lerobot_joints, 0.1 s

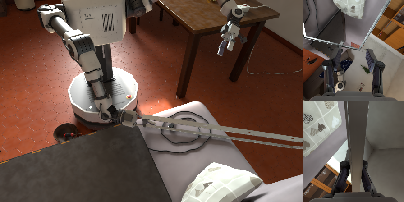R joints 99 -14 66 -40 66 53, 767 43 691, 64 76 1, -65 55 52, 3. L joints 152 56 79 24 -51 -162, 626 492 895, 63 -65 -42, 58 5 81, 57. Torso joints 405. Camera 1263 -254 1465, -59 33 -73, 43 90 7
{"right_j1.pos": 98.5, "right_j2.pos": -13.5, "right_j3.pos": 66.3, "right_j4.pos": -40.4, "right_j5.pos": 66.4, "right_j6.pos": 53.1, "right_grip.pos": 3, "left_j1.pos": 151.6, "left_j2.pos": 55.8, "left_j3.pos": 79.2, "left_j4.pos": 24.0, "left_j5.pos": -50.6, "left_j6.pos": -162.3, "left_grip.pos": 60, "t1.pos": 405.1}

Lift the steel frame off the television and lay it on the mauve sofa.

{"right_j1.pos": 97.1, "right_j2.pos": -13.1, "right_j3.pos": 64.4, "right_j4.pos": -41.6, "right_j5.pos": 66.4, "right_j6.pos": 53.2, "right_grip.pos": 0, "left_j1.pos": 151.5, "left_j2.pos": 55.8, "left_j3.pos": 79.1, "left_j4.pos": 24.1, "left_j5.pos": -50.7, "left_j6.pos": -162.3, "left_grip.pos": 60, "t1.pos": 404.9}
